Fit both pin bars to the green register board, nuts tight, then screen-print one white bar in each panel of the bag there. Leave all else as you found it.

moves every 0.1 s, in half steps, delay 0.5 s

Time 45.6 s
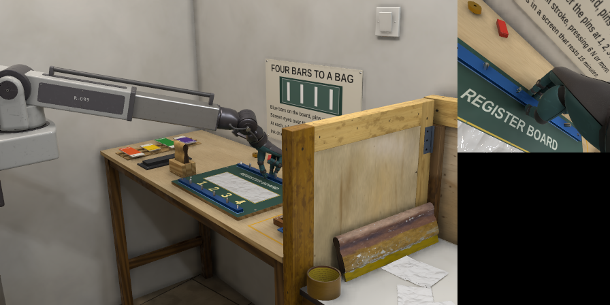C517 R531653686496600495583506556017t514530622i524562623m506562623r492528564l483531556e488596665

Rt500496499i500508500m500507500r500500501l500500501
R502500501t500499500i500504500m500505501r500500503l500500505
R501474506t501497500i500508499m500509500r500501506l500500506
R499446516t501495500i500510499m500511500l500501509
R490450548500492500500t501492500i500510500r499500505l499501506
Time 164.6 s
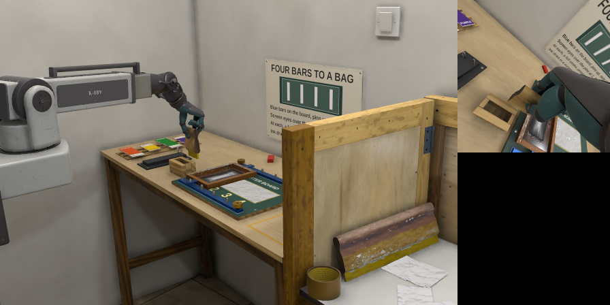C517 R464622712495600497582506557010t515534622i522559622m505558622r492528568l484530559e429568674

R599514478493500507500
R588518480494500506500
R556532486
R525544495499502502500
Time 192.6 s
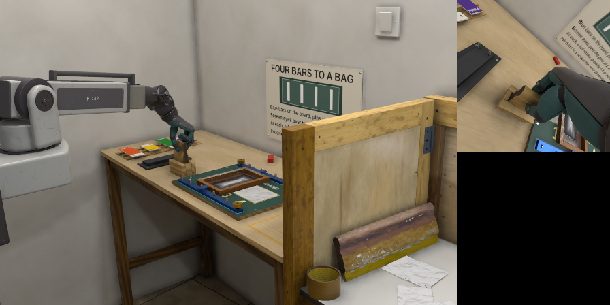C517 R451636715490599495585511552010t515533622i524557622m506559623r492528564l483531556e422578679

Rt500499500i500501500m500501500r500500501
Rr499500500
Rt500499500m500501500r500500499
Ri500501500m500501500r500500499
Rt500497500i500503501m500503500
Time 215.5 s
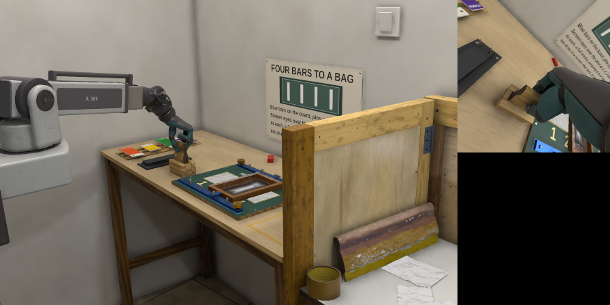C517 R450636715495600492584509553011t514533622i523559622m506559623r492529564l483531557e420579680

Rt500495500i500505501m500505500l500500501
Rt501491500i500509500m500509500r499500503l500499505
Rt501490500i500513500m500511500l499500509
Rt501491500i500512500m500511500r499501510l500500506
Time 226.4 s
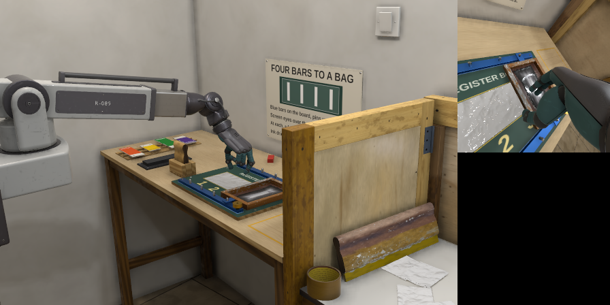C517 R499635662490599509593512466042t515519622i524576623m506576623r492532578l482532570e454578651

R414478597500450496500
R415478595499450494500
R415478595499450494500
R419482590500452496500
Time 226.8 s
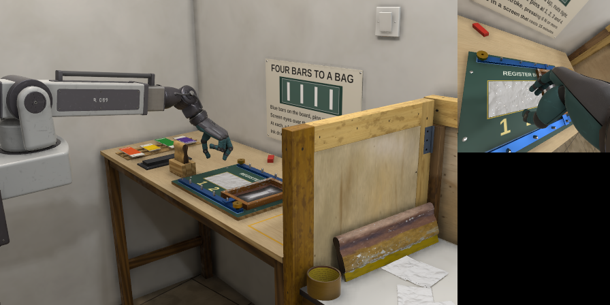C517 R483631679493600504600507497042t515519622i524576623m506576623r492532578l482532570e441575657

R437504569501464498500
R464530541501478498500
R486552517502490501500
R498560506
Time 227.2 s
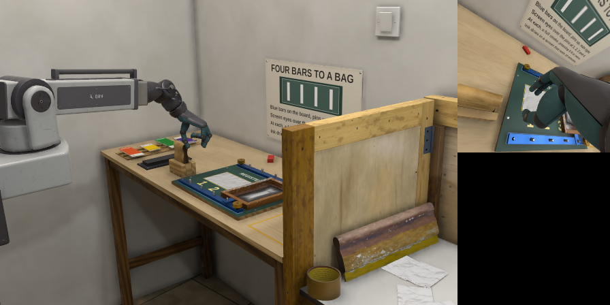C517 R462625702498600500593502537042t515519622i524576623m506576623r492532578l482532570e423571669

R503542499
hold
R503500499500500500500
R503500499
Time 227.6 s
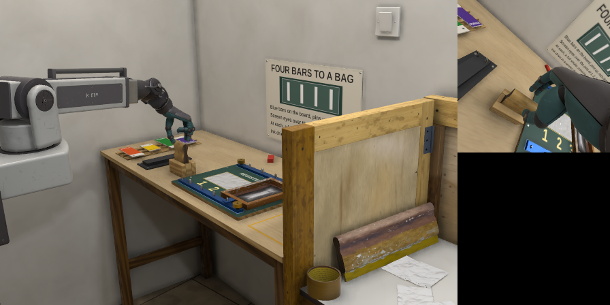C517 R450628714501600499582500557042t515519622i524576623m506576623r492532578l482532570e417576674

Rt500502500i500497500m500498500
R504502500t500505500i500493500m500494500
R506502502
R507502500t500504500i500493500m500494500
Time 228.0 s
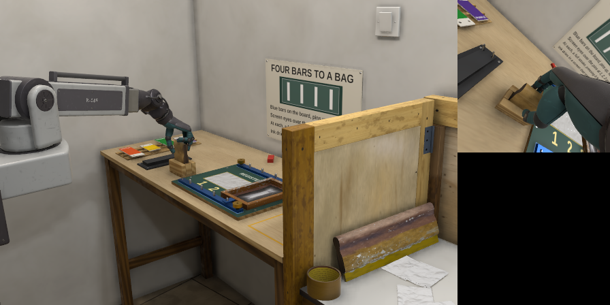C517 R449635715500600500582500558042t515519622i524576623m506576623r492532578l482532570e417580674

Rt500504500i500493500m500494500
Ri500493500m500494500
Rt500504500i500493499m500494500
Rt500504500i500494499m500494500
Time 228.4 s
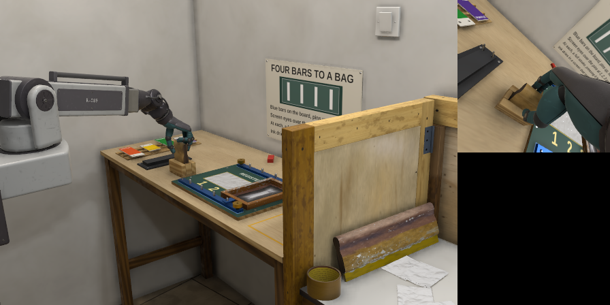C517 R450635715500600500582500558038t515521622i524573623m506574623r492532578l482532570e417580675

Rt500504500i500495499m500494500
Rt500504500i500496499m500494500
Rt500505500i500498500m500494500
Rt499500500i500501500m500494500
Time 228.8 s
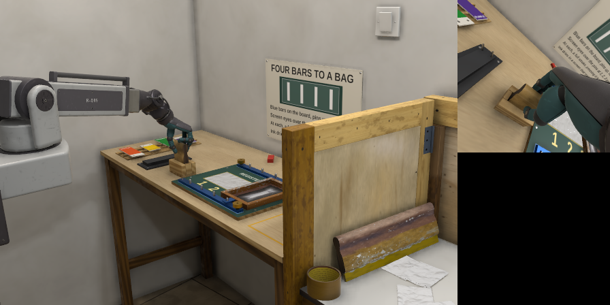C517 R450636715500600500582500558024t515526622i524564623m506566623r492532578l482532570e418580675

Rt500506498i499498499m500497498
Rt501518494i498492498m499492496r500499496l501500498
Rt503528488i498487496m499488493l502499496
Rt503528487i498487495m499486492r500499496
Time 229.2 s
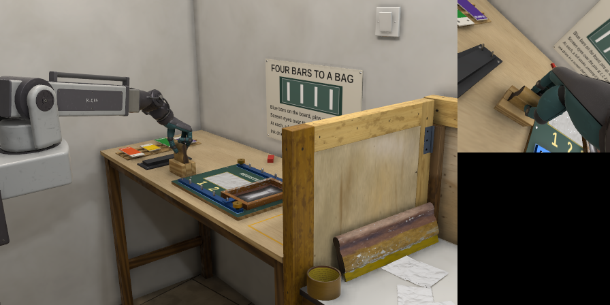C517 R450636715500600500582500558014t515529622i524558622m506559623r492532578l482532570e418580675

Rt503528487i497485494m498484492r500499496l502499496
Ri497486495r500499496l501499496
Rr500499496l501499496
Rt504528487r500499496l501499496
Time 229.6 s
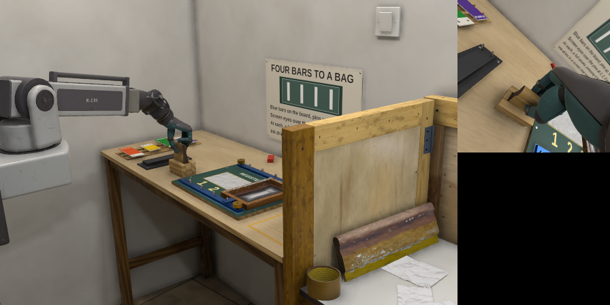C517 R450636715500600500582500558012t515531622i523557622m507557623r492532577l482532570e418580675

Rr500499496l501500497
hold
R504498498r500499496l500501498
hold
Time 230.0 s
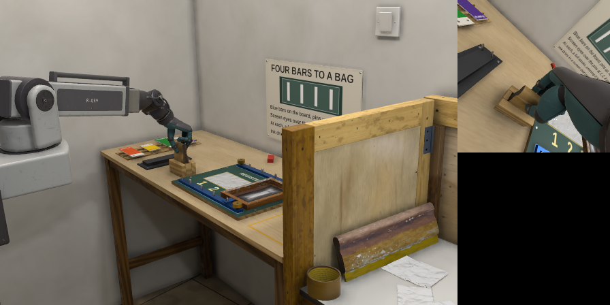C517 R450636715500600500582500558009t515532622i523557622m503556623r492530573l483531564e418581675

Rt503529487i496485495m504485492r500500496l500501498
hold
hold
R501464498r500500497
R504432498
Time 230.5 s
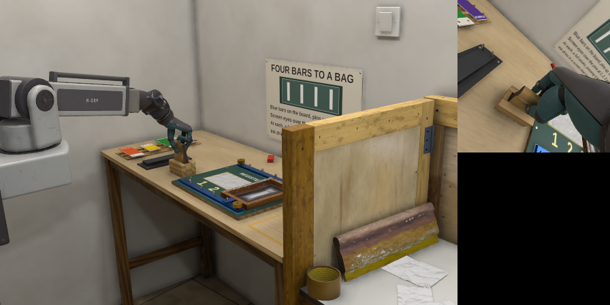C517 R451635715500600500582500558009t515531622i524556622m501556623r492529567l483530559e418580675

R510424492
R524438485499500502500
R552468467498500503500
R579492451497500505500
R589506443496500507500t502529487l501500500
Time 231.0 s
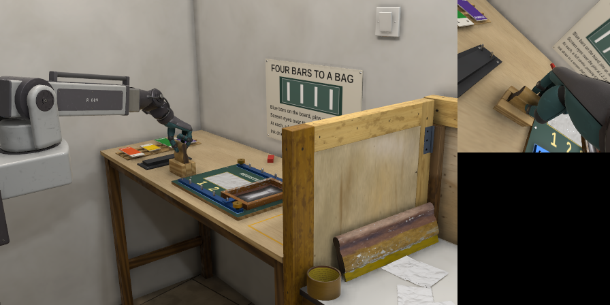C517 R451633715500600500582500558009t514531622i522556621m502556623r492529565l483531557e418578674

R591506442497500505500
R593506440497500505500
R590506441495500504500
R590506441495502504500
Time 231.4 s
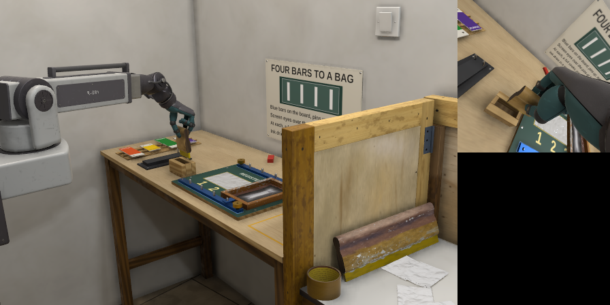C517 R456620711499600499582501558009t514531622i522556621m502556623r492529564l483531557e423568672

R590506441497502505500
R593506440497500505500t502529487m503484491
R593506440495500504500
R590506441495500504500
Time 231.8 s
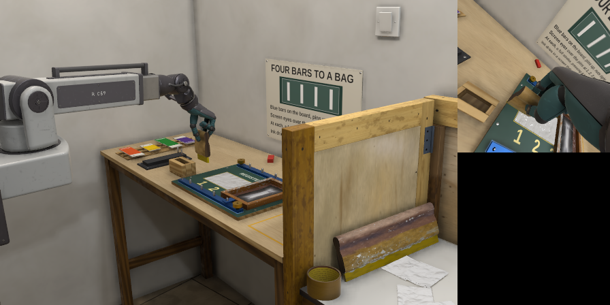C517 R475621699495600497581506558009t514531622i522556621m502556623r493529564l483531556e440568663

R590506441495500504500t502529487m501485492
R590506441497500505500
R589506443497502505500m500486493
R591506442495502504500i499487495m498488494
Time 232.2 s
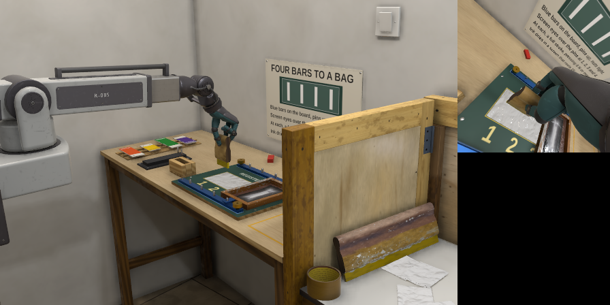C517 R496623685490599494581512558009t514531622i522556621m503556623r493529564l483531556e463568653

R589508443495500504500
R588508444495500504500
R581512447495500504500t506529487m498486493
R555528466498500503500
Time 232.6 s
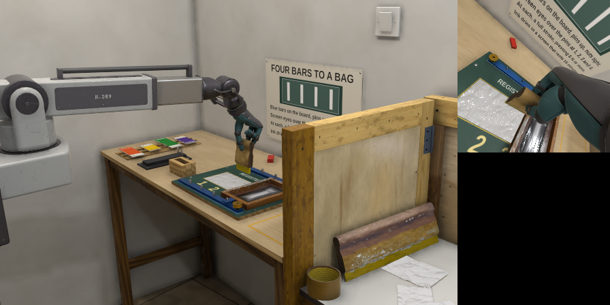C517 R512624674487599491580516557009t512531622i522555621m508556623r493529564l483531556e478569647

R525544483t508529487m497485493
R504540493
R494528494
R483514489t509530486i496488495m499484492
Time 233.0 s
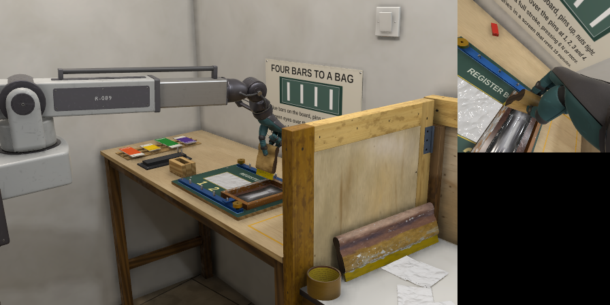C517 R534626660483598488580521556009t510532621i525553621m508557623r493529564l483531556e502570637

R472508480
R468508475
R469506478t509530486m495486493
R477506488
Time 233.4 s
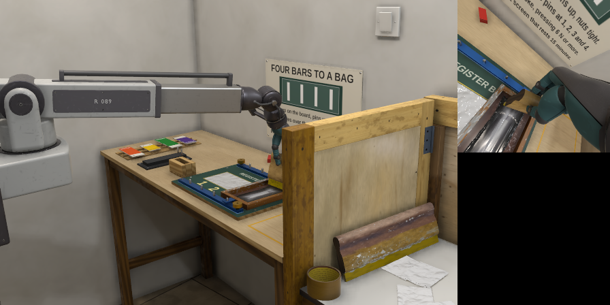C517 R539634656481597487580522556009t511531622i525553621m506557623r493529564l483531556e505576635

hold
R497506501
Rt505530486i495485494m500486493
hold
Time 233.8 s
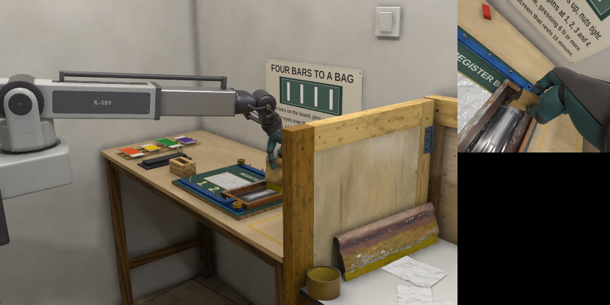C517 R534635653482598488580521556009t514531622i525554621m510556623r493529564l483531556e500577632

R497506501
R492506497t504530487i500486495m503487493
R484506492
R473506483
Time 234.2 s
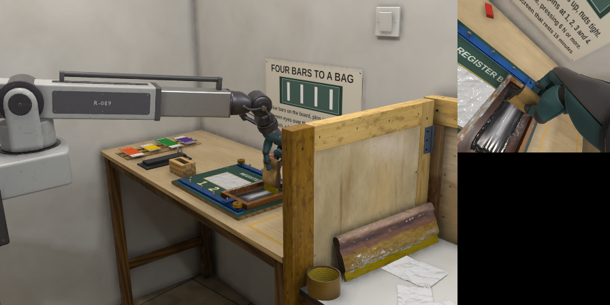C517 R532635651482598488580521556009t516531622i525556621m505556623r493529564l483531556e498577630

R463506476t500530486i498485494m497492496
R460504474
R459504471i498486495m496489495
R461504472
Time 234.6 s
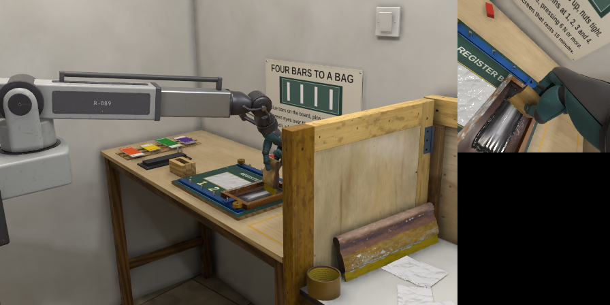C517 R531635651482598488580522556009t517531622i520556621m504554622r493529564l483531556e497577630

R461504472m498487494
R461504472
R461504472m499486493
R461504472
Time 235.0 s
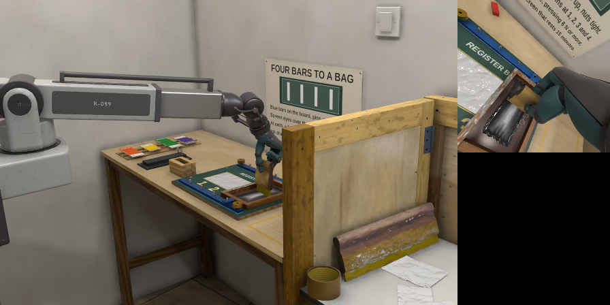C517 R524635647482598488580521556009t516531622i521556621m508556623r493529564l483531556e490577626

R461504472
R461504472
R464504475
R478504486
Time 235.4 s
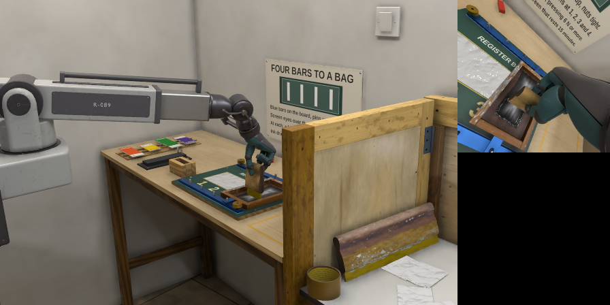C517 R516635641482598488580521556009t515531622i523555621m506556623r493529564l483531556e482577621

hold
hold
R502498501
R505472508t503526489i498489496m501487494
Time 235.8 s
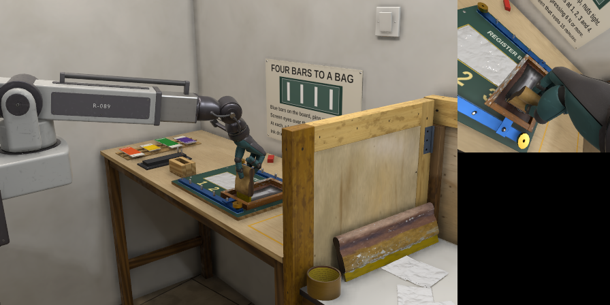C517 R508635635482598488580521556009t515531622i523555621m504556623r493529564l483531556e474577615

R505446518t502524490i499490496m501488494
R488452542t502522492i499491497m501489495
R464474565501500498500t501521492i499492497m501490495
R449488579502500497500t501520493m500491496
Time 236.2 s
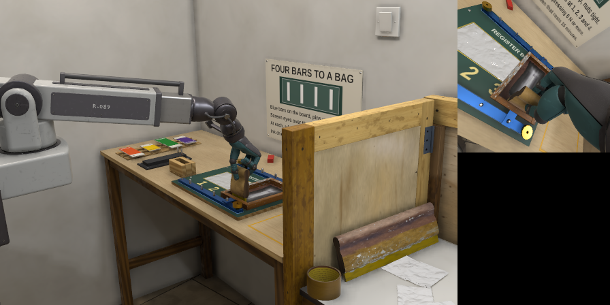C517 R505635633482598488580522556009t515531622i523555621m504556623r493529564l483531556e471577614

R443494585502500497500t501519493m500492497
R441494588502500497500i499493498
R442494587504500498500
R445496583504500498500t502518494
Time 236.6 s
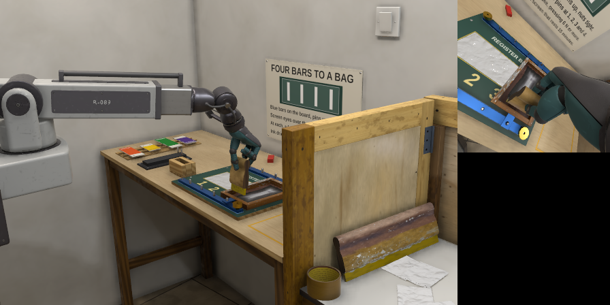C517 R503627639482598487580522556010t515531622i523555621m506556623r493529564l483531556e468569621

R443496585504500498500
R442494587504500498500i498494498
R443494585504500498500t503518494
R442496584504500498500
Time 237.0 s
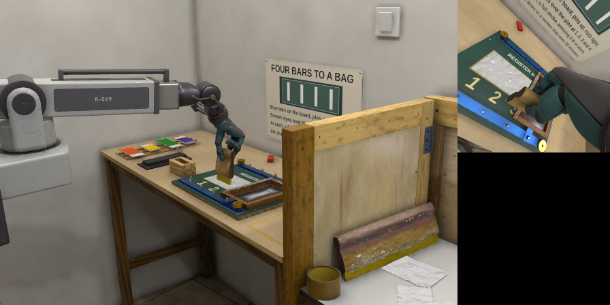C517 R493625655485598488580519556010t514531622i523555621m507557624r493529564l483531556e458569631

R442496584504500498500
R443494585502498497500
R443494585502498497500
R443494585504500498500
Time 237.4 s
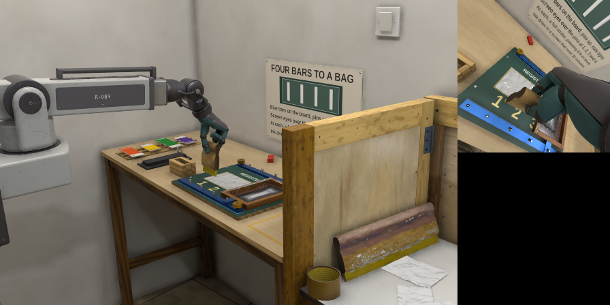C517 R478624676487599490581516557010t514531622i523555621m508557624r493529564l483531556e444568648

R445494583
R447498580504500498500
R453502570
R472502544
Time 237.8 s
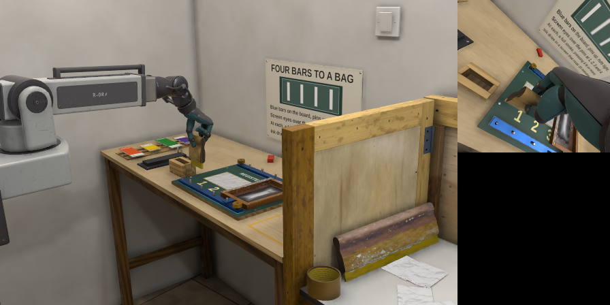C517 R467623691490599492581513557010t515531622i523555621m508557624r493529564l483531556e436568659

hold
Ri500495498m498491495
hold
hold
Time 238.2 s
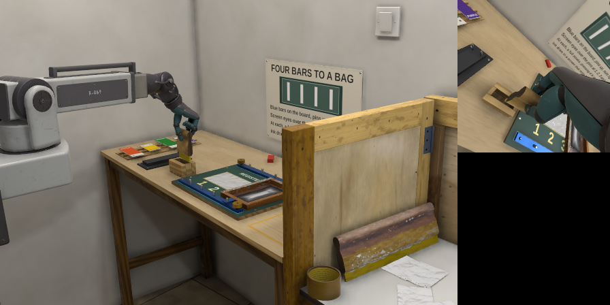C517 R455622709492599493581510557010t515531622i523555621m508557624r493529564l483531556e425568673

R503504499497506498500
R503506502494512494500
R503510502494512494500
R503514502496508495500
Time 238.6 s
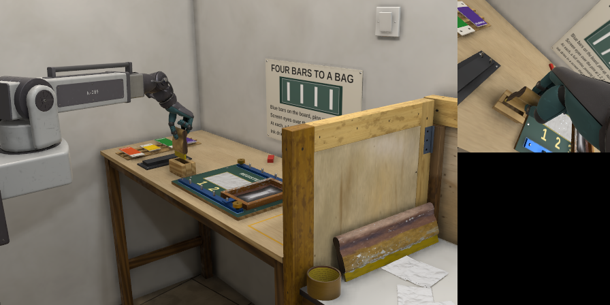C517 R451623715492600494581510557010t515531622i523556621m507557624r493529564l483531556e422568678

R504520500497506498500
R503520499
R503512499
R501504498
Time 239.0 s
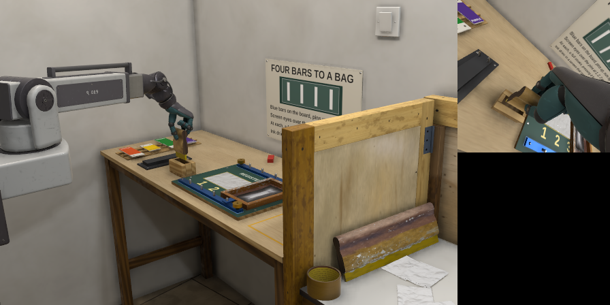C517 R451624715494600492585509553010t515531622i524556621m506557623r493529564l483531556e420569680

hold
hold
R503516499
R503532499
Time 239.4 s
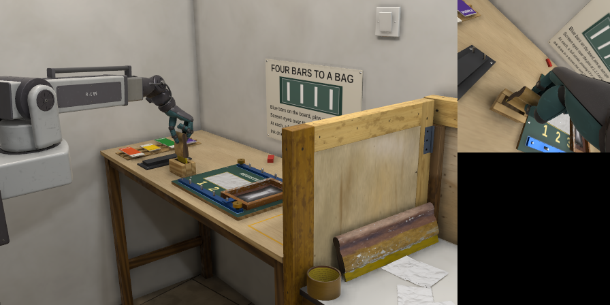C517 R452627715495599490587509549010t515531622i524556621m506557623r493529564l483531556e420572682

R503538499t503518493
R503532499
R503520499
hold
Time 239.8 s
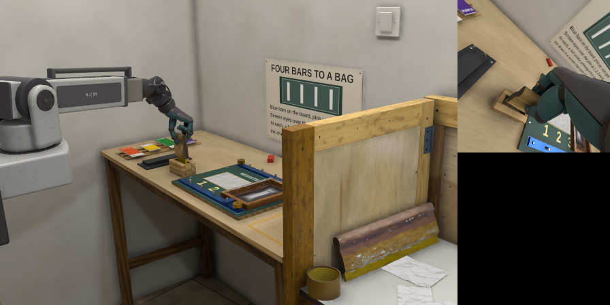C517 R451628715495599490587509549010t515531622i524556621m506557623r493529564l483531556e420572682

R501500498
hold
R503500499t502514496i499496499m500493497
R503502499t501505499i500499500m500498499r500500499
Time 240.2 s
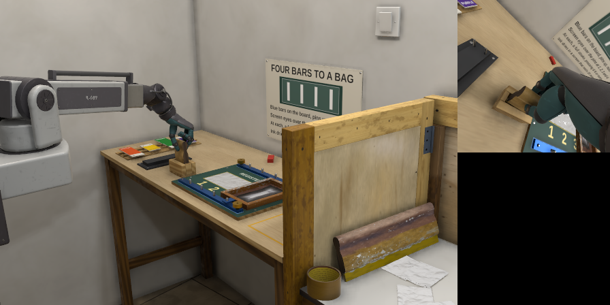C517 R451635716495599490586509549010t515531622i524556621m506557623r493529564l483531556e420578682

Rt500499500i500501500m500501500r500500499
Rr499500500
Rt500499499i500501500r499500500
Ri500501500m500501499r499500500
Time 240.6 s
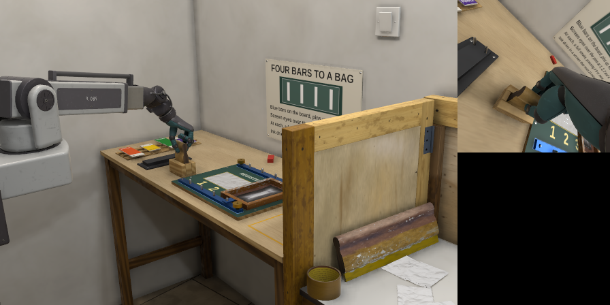C517 R451636716496599490586509549010t515531622i524556621m506557623r493529564l483531556e420579682

Rt500498500i500503501m500503500r500500499
Rt500495500i500508501m500509500r500500503l500499504
Rt500493500i500512501m500511500r500501506l500500505
Rt500491500i500513501m500512500l500501509
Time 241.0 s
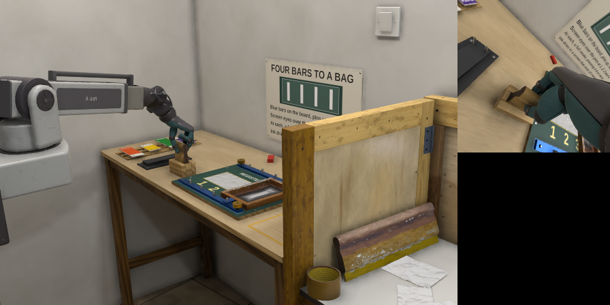C517 R451636716495599490587509549014t515529622i524557622m507558623r492529564l483531556e420579682

Rt500492500i500511500m500510500r499502509l500501506
Rt500495500l500500506
Rt500499500r499501506l500500505
Rt500501500l500500504
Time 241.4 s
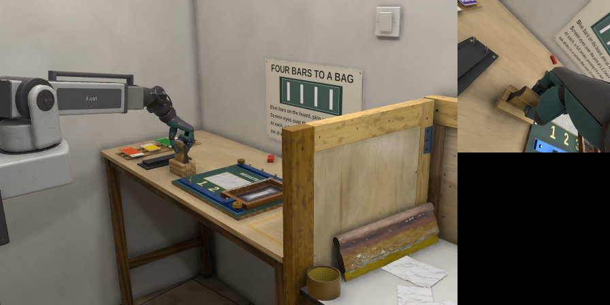C517 R451636716495599490586509549026t515525622i524565623m507566623r492529567l483530559e420579682

Rt500503501i500496500m500498500r500501502l500502504
R500500496t500506500i500493500m500495500
R497496493i500492500m500494500l500501502
Rt500505500i500492500m500494500
